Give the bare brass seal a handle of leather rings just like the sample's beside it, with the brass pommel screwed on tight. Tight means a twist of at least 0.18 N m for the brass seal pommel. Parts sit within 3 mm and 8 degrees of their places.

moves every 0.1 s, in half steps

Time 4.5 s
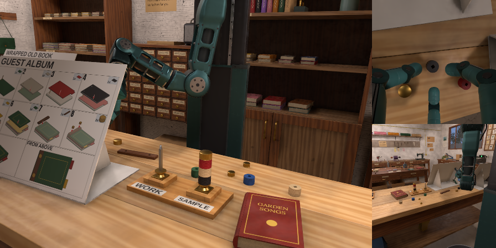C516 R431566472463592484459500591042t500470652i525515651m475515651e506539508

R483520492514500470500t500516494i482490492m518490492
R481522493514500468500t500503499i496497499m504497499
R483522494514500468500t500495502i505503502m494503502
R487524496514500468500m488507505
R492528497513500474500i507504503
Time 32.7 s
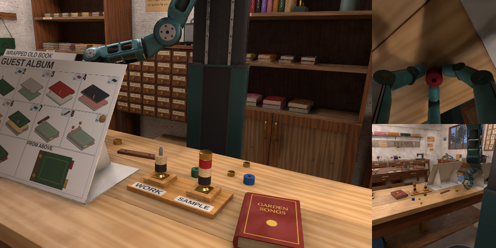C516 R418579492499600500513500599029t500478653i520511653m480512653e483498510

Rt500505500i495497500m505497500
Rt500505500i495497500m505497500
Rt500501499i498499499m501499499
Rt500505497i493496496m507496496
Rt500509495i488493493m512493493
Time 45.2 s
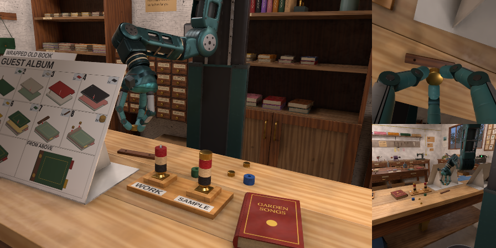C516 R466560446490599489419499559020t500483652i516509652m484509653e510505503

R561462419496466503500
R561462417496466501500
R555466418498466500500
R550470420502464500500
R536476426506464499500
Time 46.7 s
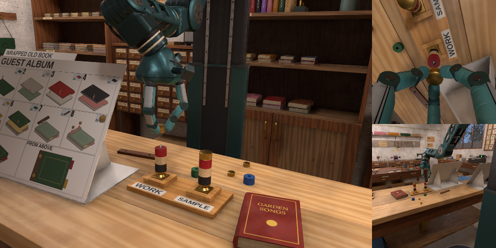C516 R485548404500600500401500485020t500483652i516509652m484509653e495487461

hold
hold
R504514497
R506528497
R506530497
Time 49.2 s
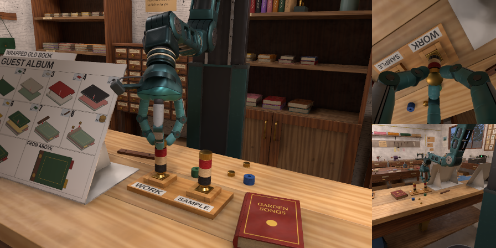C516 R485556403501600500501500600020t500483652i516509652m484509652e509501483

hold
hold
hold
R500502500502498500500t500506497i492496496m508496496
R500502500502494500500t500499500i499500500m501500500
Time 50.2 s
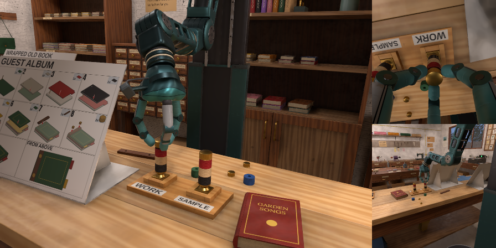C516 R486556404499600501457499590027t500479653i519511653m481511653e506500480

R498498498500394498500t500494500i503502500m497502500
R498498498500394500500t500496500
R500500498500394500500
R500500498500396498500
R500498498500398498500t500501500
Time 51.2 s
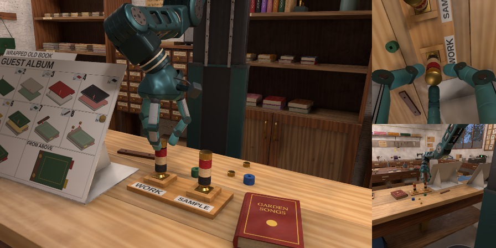C516 R485556404499600499405499470034t500475653i522512653m478513653e495484458

hold
Rt500506500i495497500m505497500
hold
Rt500506500m505497500
Rt500501500i495497500m505497500
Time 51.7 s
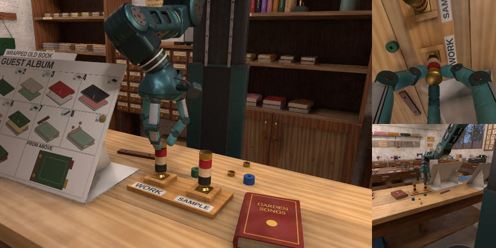C516 R485556404499600499404499470024t500480653i518510653m482510653e495484458

Rm501499499
Rt500506497i495497497m506496496
Rt500512495i490494494m512493494
hold
R500500500502508498500t500510496
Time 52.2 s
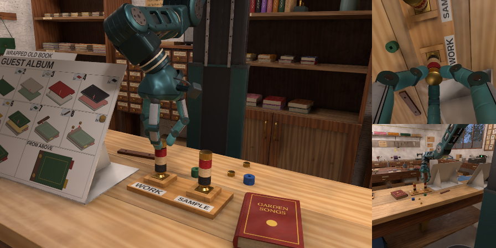C516 R485556404499600500404499471021t500482652i516509652m484509653e495484458

R500502500502524498500t500509496i490494495
R500502500502550500500
R500502500500580500500
R500502500500600500500t500510496i489493494m512493494
R500502500498608500500t500512495i487492493m514492493
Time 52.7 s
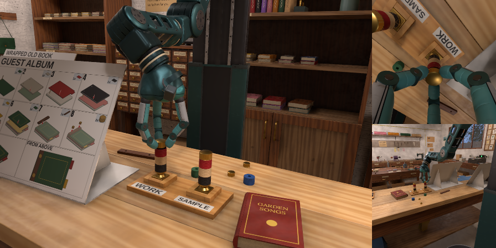C516 R485556404500600501407500536020t500482653i516509652m484509653e497491466

R500502500498610500500t500513494i486491492m515491491
R500502500498608500500
R500502500500608500500m515491492
R500502500500608502500
R502502500498600502500
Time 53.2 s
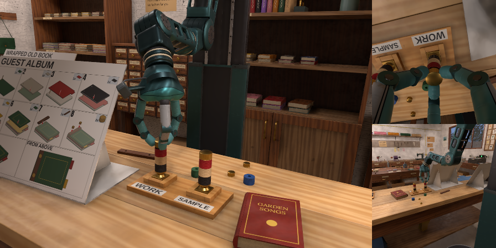C516 R485556404501600501481499598020t500482652i516509652m484509652e506500481

R502500500498584502500
R500500500498556500500
R500502500498526500500
Rt500511496i488493494m512492494
Rt500509496i490494495m510493495
hold
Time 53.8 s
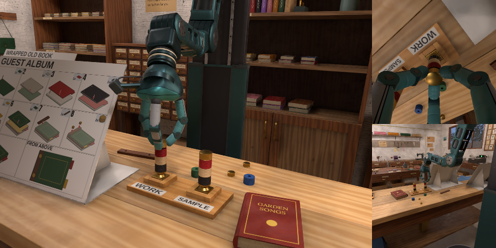C516 R485556404501600499515501599020t500482653i516509652m484509652e509501484

Rt500505498i495497498m505497498
R502500500502498500500t500501500i499500500m501500500
R502500500502488502500t500499500i501500500m499500500
R502500500502474502500t500499500i501501500m499501500
R500500500502450502500t500498499i501501499m498501499
R500500500502420500500t500497499i502501499m497501499
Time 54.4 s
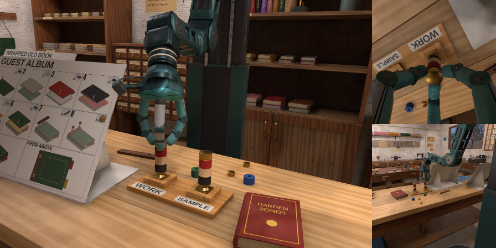C516 R486556404499600501493499600025t500479653i518510653m482510652e508501483

R498500498502400500500t500495499i504502499m496502500
R498500498500394498500t500496500i504503500
R500500498500394498500
R498498498500394498500i501501500
R498498498500392500500
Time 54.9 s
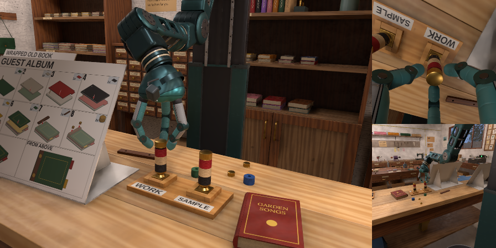C516 R486556404499600500414499551034t500475652i522513652m479512652e500495472

R500500500500394500500i499500500
R500500500500404498500
R500498500502418498500i500500501
R500498500502442500500
R502498500500474500500
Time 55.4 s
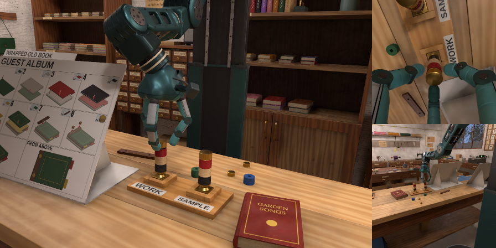C516 R485556404500600499404499473034t500474652i522513653m479512652e495484458

hold
R500500500
hold
hold
Rt500505500i495497500m504498500
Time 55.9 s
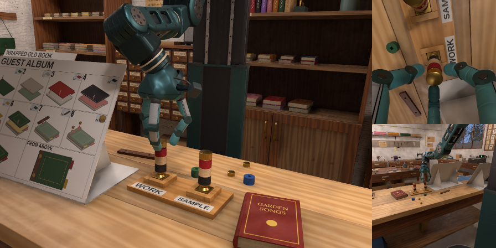C516 R486556404500600499404499470034t500474652i522513653m479512652e495484458

hold
Rt500505500i495497500m504498500
Rt500505500i495497500m502499500
Rt500505500i495497500m499500500
Rt500501500i498499499m502499499
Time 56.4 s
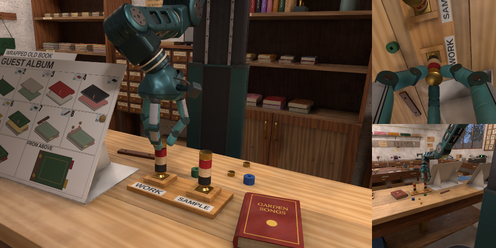C516 R486556404500600499404499471023t500481653i516510654m481511653e495484458

Rt500504498i493496496m508495497
Rt500508496i488494493m513492494
R500500500500508500500t500508496
R500502500500522500500
R498502500500550500500
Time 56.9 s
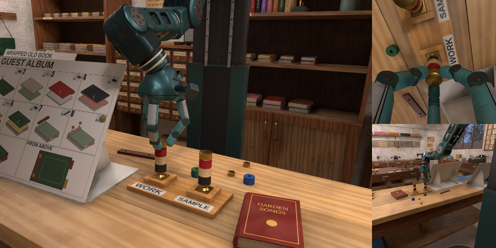C516 R485556403499600499402499483021t500482652i515509652m482510652e495485459

R498500500500582502500t500508496
R500502502500600502500t500509496i488494494m513492494
R500502502500606500500t500511495i487493493m515491492
R500502502498608500500i486492492
R500502502498606500500m515491492
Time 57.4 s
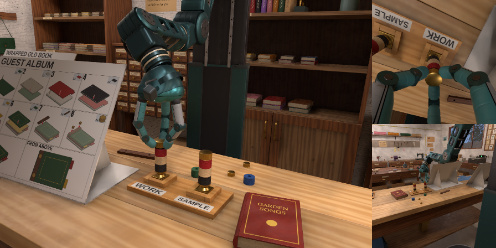C516 R485556404499600501428499570020t500482652i515509652m483510652e501496473

R500500502500608500500
R502500502500608502500
R502502500498600502500
R502500500498584502500
R500500500500556502500
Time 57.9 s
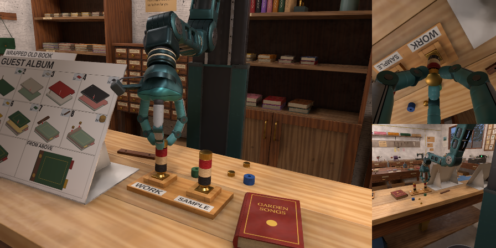C516 R485556404500600501508499600020t500482652i515509652m483510652e508501483

R500502498500526502500
hold
R500500500
hold
Rt500506498i493496497m508495497
R500500500500496500500t500501500i499500500m501500500
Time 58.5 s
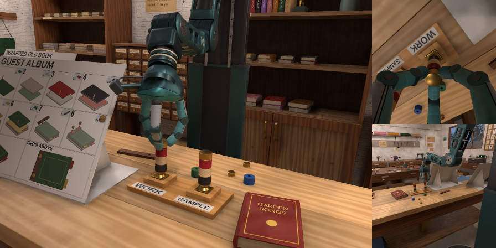C516 R485556403500600501514499599021t500482652i515509652m483510652e509501483

R500500500500488500500t500499500i501500500m499500500
R500500500500474500500t500499500i501501500m499501500
R500500502500450500500t500498499i501501499m498501499
R500500502500420500500t500497499i502501499
R500500500500402500500t500496500i503502500m497502500
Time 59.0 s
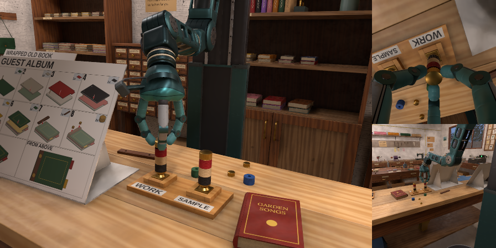C516 R486556404499600501476499597027t500478652i518510652m481511652e507500482

R500500498500396500500t500497500i503502500m498501500
R498500498500392498500t500499500
R498498498500394498500t500499500i502501500
R498498498500394500500
R498500498502394500500
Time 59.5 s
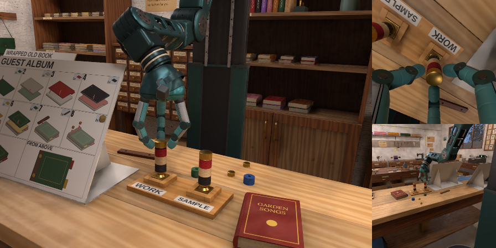C516 R485556404499600500409499542032t500475652i521512652m479512652e498493469

R500498500502402500500
R502498500500416500500
R502500500500444498500
R500498500502474500500
hold
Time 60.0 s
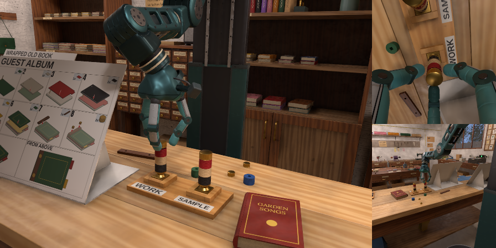C516 R485556404499600499405499470033t500475652i522512652m479512652e495484458

R500500500
hold
hold
Rt500504500i496498500m503498500
hold
Rt500504500m503498500
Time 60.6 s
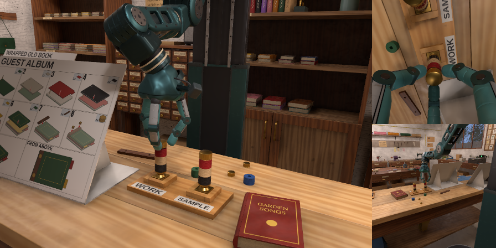C516 R485556404499600500405499470028t500478652i519511652m481511652e495484457

Rt500504500i496498500m503498500
Rt500504500i496498500m504498500
Rt500502500i496498500m499500500
Rt500503499i495497498m505497498
Rt500508496i490494494m511494494
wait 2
R500500500500508498500
R500500500500524498500
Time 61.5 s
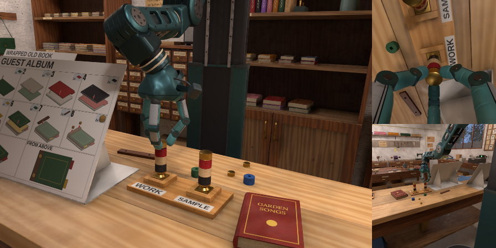C516 R486556404500600500404500472021t500482652i516509652m483510652e495484458

R498502500500550500500
R498502500500580500500
R500502500500600500500t500508496i490494495m511494495
R500502502500608500500t500509496i488493494m512493494
R500502502498610500500t500510495i487493493m514492493
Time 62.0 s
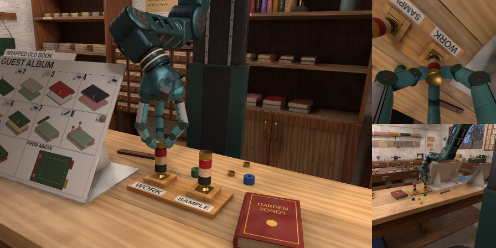C516 R485556404500600501411500545021t500482652i516509652m483510651e499493470

R500502500498608500500
R500502500500608500500m513492493
R500500502500608502500
R502500500498600502500
R502500500498584502500
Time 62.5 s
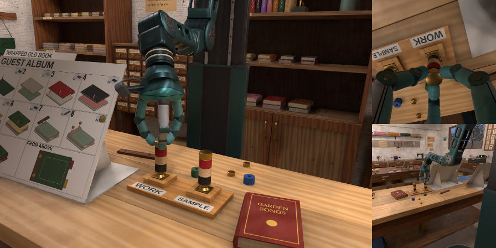C516 R485556404501600500488500599020t500482651i516509651m483510651e507501482

R500500500498558502500
R500500500498526502500
hold
hold
Rt500508497i490494495m510494495
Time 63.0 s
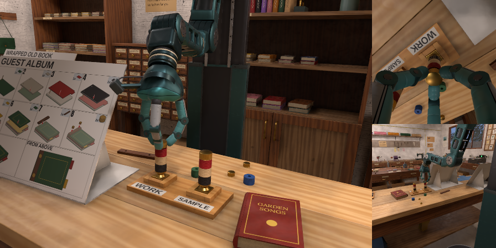C516 R485556404500600499514501599020t500482651i516509651m483510651e509501484

R500500500502494500500t500503499i497498499m503498499
R500500500500482500500t500499500i501500500m499500500
R500500500500464500500t500499500
R500500500502434500500t500498500i501501500m499501500
R500500500502408500500t500498500i502501500m498501500
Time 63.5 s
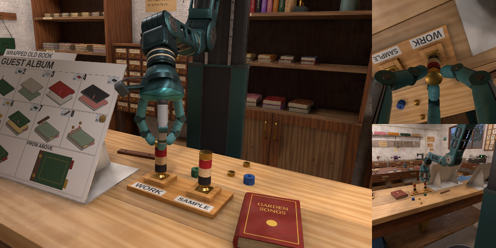C516 R485556404500600501476499597025t500479652i518510652m482510652e507500482

R500500500500396498500t500498500
R498500498498394498500
R498500498498394498500
R500498498500394500500t500499500i502501500m499501500
R500498498502394500500t500498500
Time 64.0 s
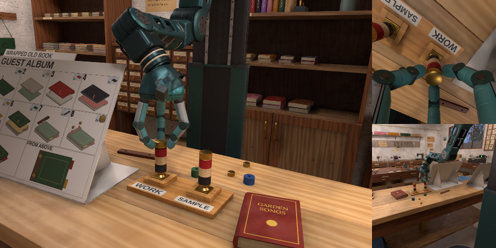C516 R485556404499600499406500533030t500477652i520512652m480512652e499494471

R500498498502396500500i502501500m498501500
R500500500500410498500t500498500
R500500500500428498500
R500498500502458500500
hold
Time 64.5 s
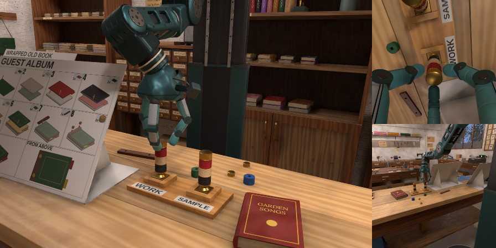C516 R485556403501600500404501471033t500475652i521512652m478513652e495483457

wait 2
Rt500502500i498499500m501499500
Rt500504500i496498500m503498500
hold
Rt500504500i496498500m503498500
Rt500504500i496498500m503498500
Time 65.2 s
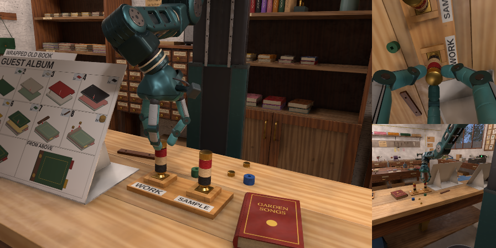C516 R485556404500600500404500471026t500479652i518510652m481511652e494483457

Rt500504500i496498500m503498500
Rt500499500i501500500m503498500
Rt500502499i497498498m502499499
Rt500507497i491495495m508496496
Rt500509496i488493494m510494495
R500500500500502500500
R500500500500516500500
R500502500500534500500t500507497i490494495
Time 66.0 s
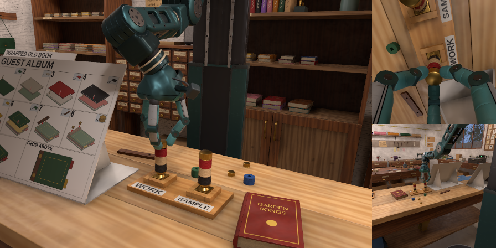C516 R485556403500600500404500473020t500482652i516509652m484510652e495484458

R500502500498564500500
R500502500498592502500
R500502502500606500500t500508497i489493495m510494495
R500502502500608500500t500510496i487492494m512493494
R500502500500608500500t500511495i486492493m513492493
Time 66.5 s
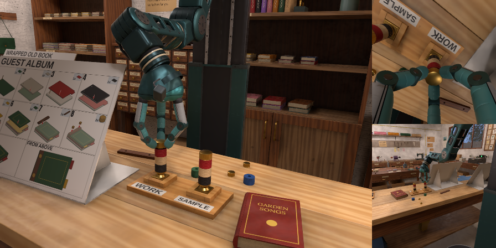C516 R485556404500600500411500545020t500482652i516509652m484509652e499494472

R500502500498608500500
R500502502498610502500
R502502502498606502500
R502502500498592502500
R502502498498572500500
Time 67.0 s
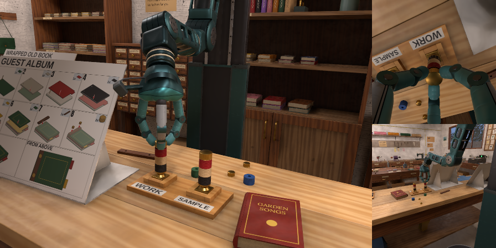C516 R485556404500600500496500600020t500482652i516509652m484509652e508501483

R502502498500542500500
hold
R500500500500502502500
hold
Rt500509496i488493494m511494494
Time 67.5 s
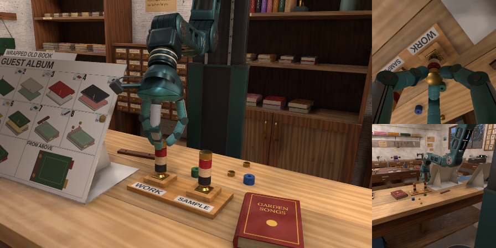C516 R485556404500600500515500599020t500482652i516509652m484509652e509501484

Rt500505498i493495497m507496497
R500502500500498500500t500502499i497498499m502499499
R500502500500494500500t500499500i501500500m499500500
R500500498500480500500t500499500
R500500498500464500500t500498500i501501500m499501500
R500500500502436500500t500498500i502501500m498501500
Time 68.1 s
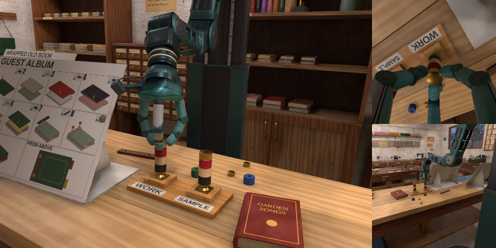C516 R485556404500600500504500600024t500480652i517510653m482510652e508501483

R500500500502408500500t500497500i503502500m497502500
R500500500500396498500i503501499m498501500
R498500498500394498500
R498500498500394498500t500498500i502501500m499501500
R500498498500392498500
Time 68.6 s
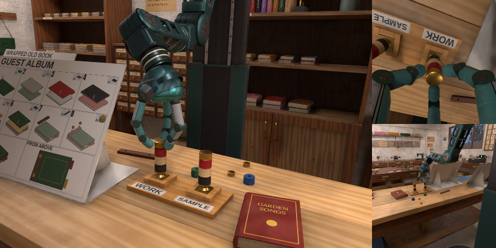C516 R485556404500600500420500560031t500476652i521512652m480512652e500496473

R500498500500394500500
R500498500500396500500
R500500500502408498500m499501500
R500498498502428498500
R500498500500460500500t500499500
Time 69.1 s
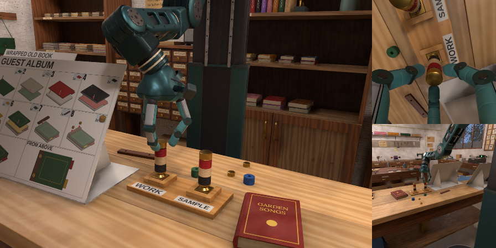C516 R485556404501600500402500482033t500475652i522512652m479512652e495484458

R500498500500486500500
hold
R500500500
Rt500502500i498499500m501499500
Rt500504500i496498500m503498500
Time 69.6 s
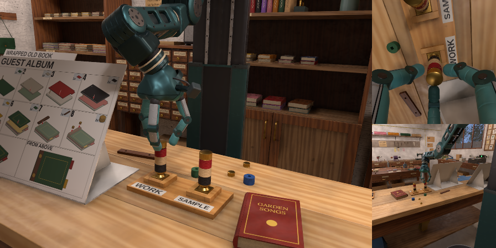C516 R485556404501600500405501470034t500475652i521512652m478513652e494483457

Rt500504500
Rt500504500i496498500m503498500
Rt500504500i496498500m503498500
Rt500504500i496498500m503498500
Rt500504500i499500500m501499500
Rt500501499i497498498m502499499
Rt500505497i491495495m508495496
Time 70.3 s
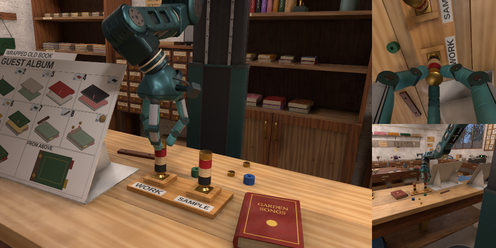C516 R486556404501600500404501470023t500481653i517510653m482511652e494483457

Rt500509495i486492492m513492493
R500500500500502500500
R500500500500516500500i488493494m512493494
R500500500500534502500t500507498i490494496m509495496
R498500500500566502500
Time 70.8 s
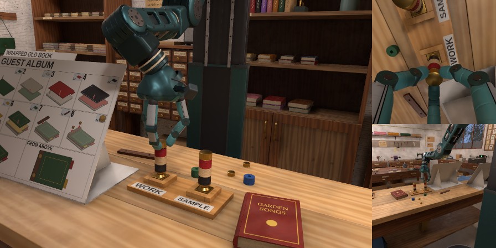C516 R485556403500600500402500483020t500482652i516509652m483510652e495485459

R498502500500594500500t500507497
R500502502500606500500i489494494m510494495
R500502502500608500500t500509496i488493494m512493494
R500502500498606500500t500510495i486492492m513492493
R500502500498606502500m514492493
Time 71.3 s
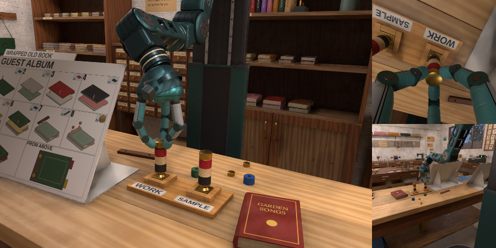C516 R485556403500600500428500570020t500482652i515509652m483510652e501496475

R500502502500608502500
R502502502500606500500
R502500500498592500500
R502500500498572502500
R502500500500542502500
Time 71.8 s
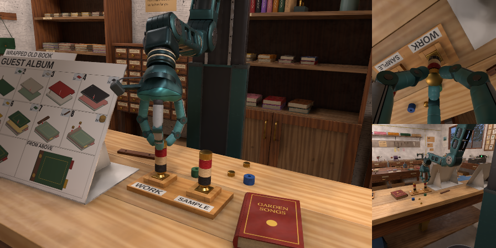C516 R485556403500600500508500600020t500482651i515509652m483510652e509501483

hold
R500500500500502500500
hold
Rt500508497i489494495m510494495
R500500500500498500500t500503499i496498499m504498499
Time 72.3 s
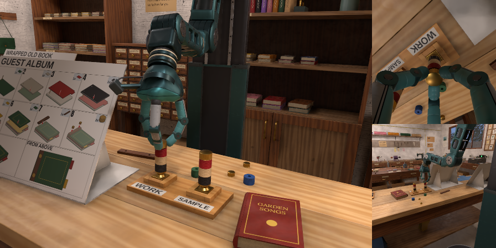C516 R485556403500600500515500599020t500482651i515509652m483510652e509501483

R502500500500494500500t500499500i501500500m499500500
R500500500500480500500t500499500m499501500
R500500500500464500500t500498499i501501499m498501499
R500500500502436500500t500498500i502501500m498501500
R500500500502408500500t500497500i503502500m497502500
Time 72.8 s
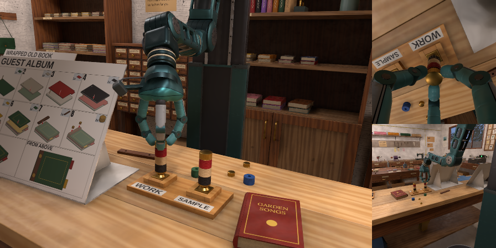C516 R485556404500600500486500599026t500479652i518510652m481511652e507501482

R500500500500396498500m499501500
R498500498498394498500i502501500
R498500498500392498500t500498500i502501500m499500500
R500498498500392500500
R500498500500394500500m499501501
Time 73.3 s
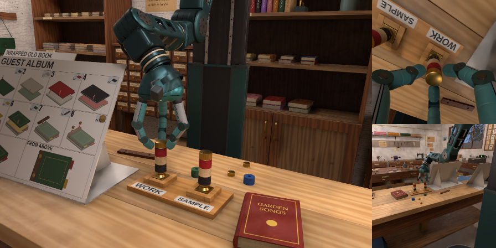C516 R485556404500600500414500551031t500476652i521512652m479512652e499493470

R500500500502398498500t500499501
R500500500502410498500
R500498500500428500500
R500498500500458500500
hold
